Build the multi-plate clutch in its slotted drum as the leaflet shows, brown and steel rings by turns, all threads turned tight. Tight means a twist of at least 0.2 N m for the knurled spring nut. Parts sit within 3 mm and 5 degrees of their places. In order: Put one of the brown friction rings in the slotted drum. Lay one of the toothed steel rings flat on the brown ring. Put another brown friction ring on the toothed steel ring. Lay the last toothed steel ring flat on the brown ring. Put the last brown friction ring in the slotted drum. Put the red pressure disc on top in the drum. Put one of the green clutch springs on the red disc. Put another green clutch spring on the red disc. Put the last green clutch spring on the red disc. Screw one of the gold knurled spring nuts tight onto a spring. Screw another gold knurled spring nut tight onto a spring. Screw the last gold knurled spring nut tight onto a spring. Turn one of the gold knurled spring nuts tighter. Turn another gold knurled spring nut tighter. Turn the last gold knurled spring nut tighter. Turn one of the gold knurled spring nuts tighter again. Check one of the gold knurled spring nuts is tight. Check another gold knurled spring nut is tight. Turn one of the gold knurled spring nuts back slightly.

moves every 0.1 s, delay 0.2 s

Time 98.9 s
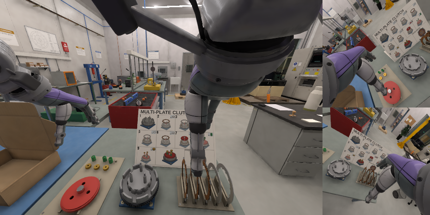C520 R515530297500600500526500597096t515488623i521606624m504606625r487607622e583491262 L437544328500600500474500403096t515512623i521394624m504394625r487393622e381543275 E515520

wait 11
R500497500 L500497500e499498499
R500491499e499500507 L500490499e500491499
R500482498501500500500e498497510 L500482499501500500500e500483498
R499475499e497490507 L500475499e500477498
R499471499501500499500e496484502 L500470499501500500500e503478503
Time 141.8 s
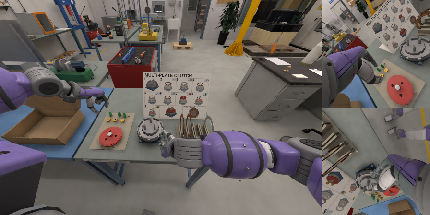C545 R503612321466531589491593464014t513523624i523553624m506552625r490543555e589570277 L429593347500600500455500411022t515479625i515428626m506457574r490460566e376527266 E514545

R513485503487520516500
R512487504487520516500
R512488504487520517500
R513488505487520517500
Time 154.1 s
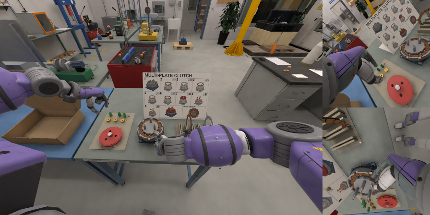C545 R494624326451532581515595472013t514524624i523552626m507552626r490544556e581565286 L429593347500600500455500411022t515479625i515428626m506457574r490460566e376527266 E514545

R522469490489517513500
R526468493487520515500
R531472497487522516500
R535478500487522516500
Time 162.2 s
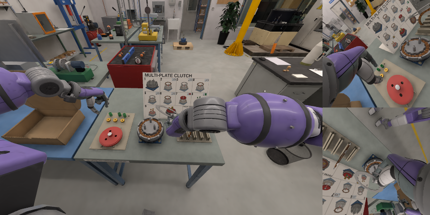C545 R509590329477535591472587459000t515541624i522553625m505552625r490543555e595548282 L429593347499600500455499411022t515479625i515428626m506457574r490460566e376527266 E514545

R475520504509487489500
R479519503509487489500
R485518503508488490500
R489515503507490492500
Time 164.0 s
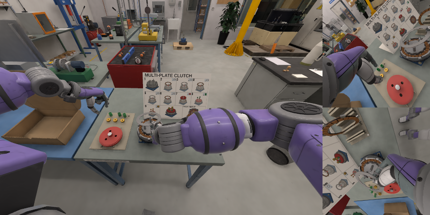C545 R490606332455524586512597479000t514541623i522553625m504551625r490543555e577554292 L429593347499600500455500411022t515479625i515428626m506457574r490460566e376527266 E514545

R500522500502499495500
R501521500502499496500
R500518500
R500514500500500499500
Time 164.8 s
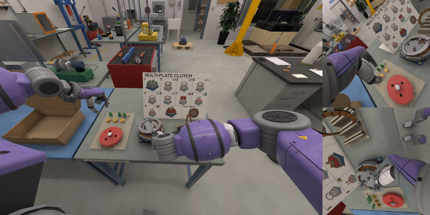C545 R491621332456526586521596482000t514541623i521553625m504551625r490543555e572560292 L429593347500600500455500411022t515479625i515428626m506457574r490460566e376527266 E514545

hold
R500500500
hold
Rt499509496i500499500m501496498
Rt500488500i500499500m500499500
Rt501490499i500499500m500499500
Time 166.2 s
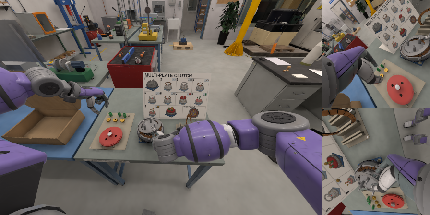C545 R491621333455526586521596482014t512523623i522553626m504551625r490543555e572561292 L429593347500600500455500411022t515479625i515428626m506457574r490460566e376527266 E514545

R502501497
R502503495
R503504493
R504506491
R506506490m500501500
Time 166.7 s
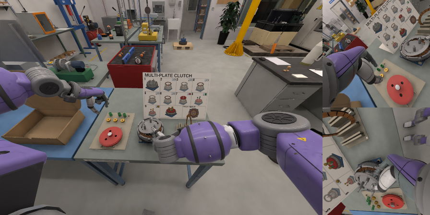C545 R491622332456526586521596482013t511524623i522553626m504551625r490543555e572562291 L429593347500600500455500411022t515479625i515428626m506457574r490460566e376527266 E514545

R508504488499501501500
R510498487499503502500
R513489486496506505500t500499500
R515481487493510509500
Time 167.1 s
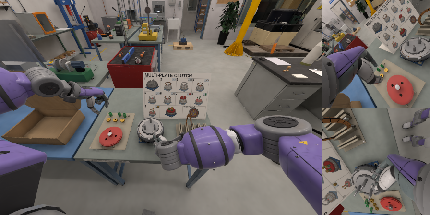C545 R493624327456526586521596482013t512524623i522553625m504551625r490543555e575563290 L429593347500600500455500411022t515479625i515428626m506457574r490460566e376527266 E514545

R519473489491514513500
R521469491489518515500
R521471494488519516500
R521475497488520517500
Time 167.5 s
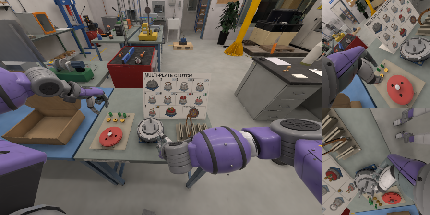C545 R500617322464529589506596471014t511523624i522553625m504551625r490543555e583562286 L429593347500600500455500411022t515479625i515428626m506457574r490460566e376527266 E514545

R520481500488520517500
R520485503487520518500
R519487504487520518500
R520488505487520518500t501500501
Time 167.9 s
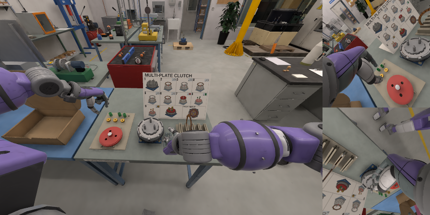C545 R509607320482538591474587458014t511523623i522553625m504551625r490543555e593559280 L429593347500600500455500411022t515479625i515428626m506457574r490460566e376527266 E514545

R519488504488519517500
R520488505488520517500
R520488505487520517500
R520488506487520517500
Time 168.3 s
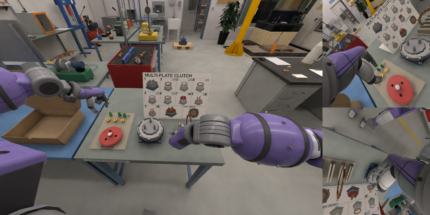C545 R518602322496552586441568456014t512523624i522552625m504551625r490543555e602557272 L429593347500600500455500411022t515479625i515428626m506457574r490460566e376527266 E514545

R520489506488520517500
R520491507488519517500
R519497509487519517500
R517504512487519517500
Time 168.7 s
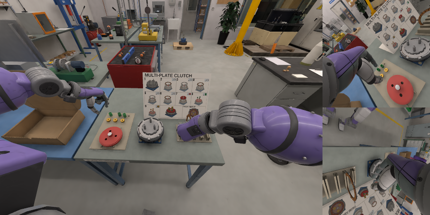C545 R527598323504566575416543467014t512523624i522552625m504551625r490543555e608555264 L429593347500600500455500411022t515479625i515428626m506457574r490460566e376527266 E514545

R515512516488519517500
R514517519489518516500
R511519518491515512500
R508517515493512509500
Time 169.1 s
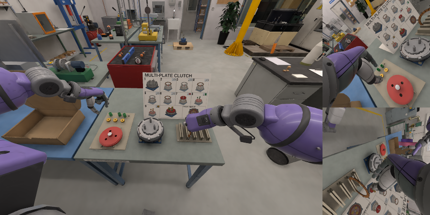C545 R534599328505580560402515487014t512523624i522552625m504551625r490543555e612556258 L429593347500600500455500411022t515479625i515428626m506457574r490460566e376527266 E514545

R504513509497507506500
R502508505499503503500
R501504503
hold
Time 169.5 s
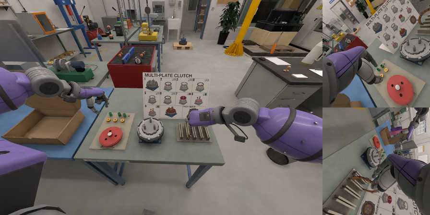C545 R537606333502586550400500504014t512523624i522552625m504551625r490543555e611560257 L429593347500600500455500411022t515479625i515428626m506457574r490460566e376527266 E514545

hold
hold
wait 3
Rt503510500i502509500m502510500r501497510
hold
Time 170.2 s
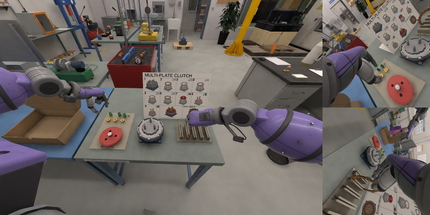C545 R538607334502586550400500504014t512523624i522552625m504551625r490543555e611561257 L429593347500600500455500411022t515479625i515428626m506457574r490460566e376527266 E514545

R500501500i502507500
R500503501r500500503
R500505503
R500508504
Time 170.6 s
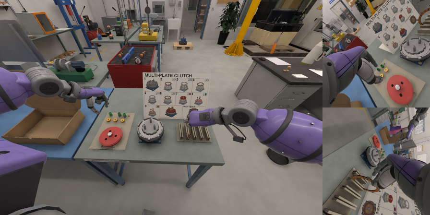C545 R538608334502586550400500504013t515533624i524561625m506561625r491540565e611561257 L429593347500600500455500411022t515479625i515428626m506457574r490460566e376527266 E514545

R500509505
R500510506499500500500
R500509505
R500506503
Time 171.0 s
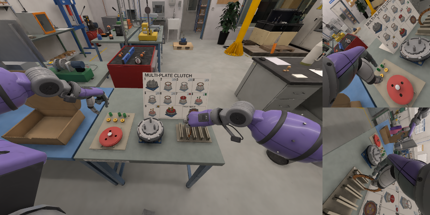C545 R538611336502586550400500504013t515533624i524561625m506561625r490540566e610562258 L429593347499600500455500411022t515479625i515428626m506457574r490460566e376527266 E514545

R500503502
hold
hold
hold
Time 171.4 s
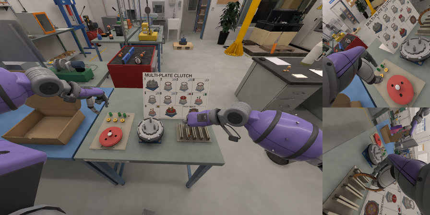C545 R538613337502587550400500504013t515533624i524561625m506561625r490540566e608563259 L429593347500600500455500411022t515479625i515428626m506457574r490460566e376527266 E514545

Rt500505500i500495500m501496500
hold
Rt500505500i500494500m500496500
Rt500505500i500494500m500496500
Rt500505500i500494500m500496500
Rt500500499i500499499m500496500
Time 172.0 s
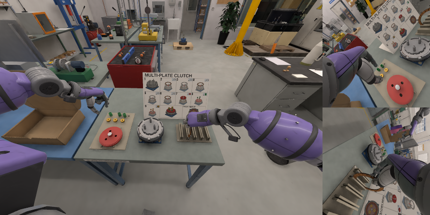C545 R538613337502587550400500504004t515538625i524556626m507557625r490540566e608563259 L429593347500600500455500411022t515479625i515428626m506457574r490460566e376527266 E514545

Rt500502499i499498499
Rt501516495i498492497m499496498r500500499
Rt503528489i496486495m499491495r500500497
Rt504535483i495482492m499487492
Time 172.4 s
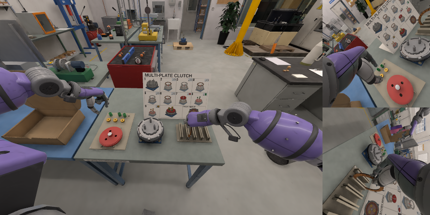C545 R538613337502587550400500504001t515537625i524554626m507554625r490540566e608563259 L429593347500600500455500411022t515479625i515428626m506457574r490460566e376527266 E514545

R500498500t504533483m499486491r500500497
R500493500i495481492r500500497
R500484500i494482492
R500475500r500500497e505486503
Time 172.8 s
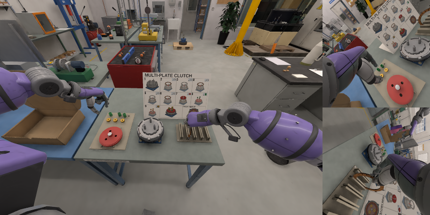C545 R538613337502587550400500504000t516541625i526553626m508553625r490540563e608563259 L429593347500600500455500411022t515479625i515428626m506457574r490460566e376527266 E514545

R499469500501499499500
R496467499502498498500i499480491r500501497
R491471497503495496500
R486478495505492493500
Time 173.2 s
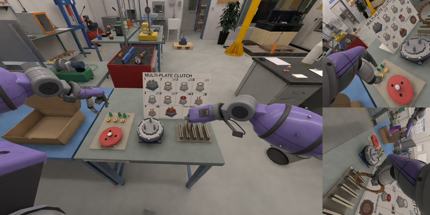C545 R538604337502587550400500504000t515541624i519554626m507553624r490540559e610559260 L429593347499600500455500411022t515479625i515428626m506457574r490460566e376527266 E514545

R482487494507489491500i496482492m498485492r499501499
R479492493509488490500
R477494492509487489500
R476494492509486488500i498480491m502487493r500501499
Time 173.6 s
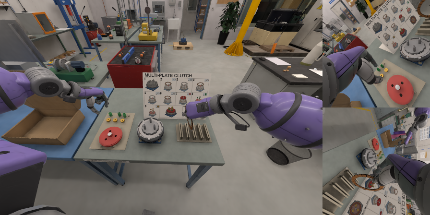C545 R532594336504582556401510493000t515541624i523553626m506554625r490541557e609555264 L429593347499600500455500411022t515479625i515428626m506457574r490460566e376527266 E514545

R476494492509486488500
R476494492509486489500
R477494492510486489500t503532484
R478496492510486489500
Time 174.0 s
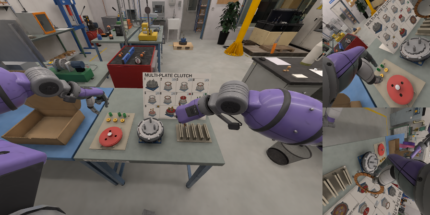C545 R523592333505574567407527477000t515541624i521554626m501552624r490543556e605554271 L429593347499600500455500411022t515479625i515428626m506457574r490460566e376527266 E514545

R479499494509486488500
R480502495509486488500
R481504497509486489500t501532484
R482506497509486489500
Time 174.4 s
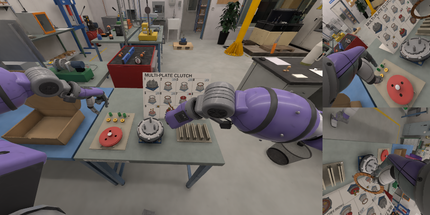C545 R514590330502563578419546464000t515541624i522554626m501552624r490543556e599552278 L429593347499600500455500411022t515479625i515428626m506457574r490460566e376527266 E514545

R483507498509487489500
R482507498510487488500
R483507498510486489500
R483507498509486489500
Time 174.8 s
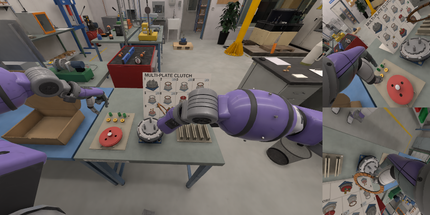C545 R506591330495553585435563457000t514541624i522554626m501553624r490543556e592551284 L429593347499600500455500411022t515479625i515428626m506457574r490460566e376527266 E514545

R484507498509487489500t500532484m504487493
R485507499510487488500
R487509500510486488500
R490509501509486489500
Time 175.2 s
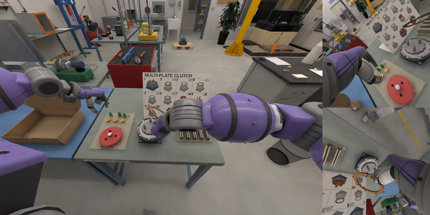C545 R498594329486542589455578456000t514541624i522554626m501553624r490543556e585551289 L429593347499600500455500411022t515479625i515428626m506457574r490460566e376527266 E514545

R493510502509486489500
R496511503509487489500
R497512503509487489500t499532484m504486492
R497511503509487489500
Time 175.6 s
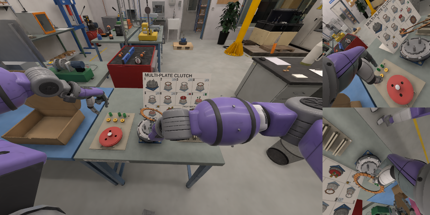C545 R493597330474533591478590461000t514541624i522554626m501553624r490543556e580549292 L429593347499600500455500411022t515479625i515428626m506457574r490460566e376527266 E514545

R497510503509487489500
R497510503508488490500
R498508503506491492500
R499505502504494494500
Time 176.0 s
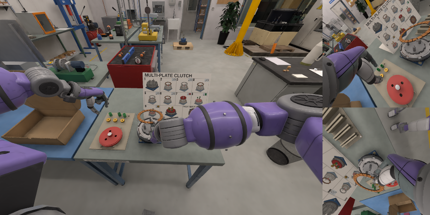C545 R492602331462527588500596471000t514541625i522553626m503553625r490543556e578548293 L429593347499600500455500411022t515479625i515428626m506457574r490460566e376527266 E514545

R499502500503496497500
R499501500
hold
hold
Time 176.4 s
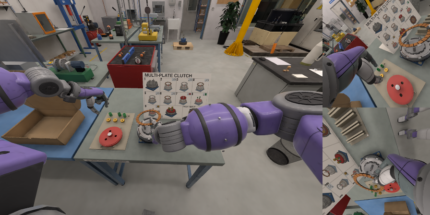C545 R491604332455524586511597478000t513541625i522553626m503553625r490543556e576547294 L429593347500600500455500411022t515479625i515428626m506457574r490460566e376527266 E514545

Rt498532484m502486492
hold
hold
Rm504485491
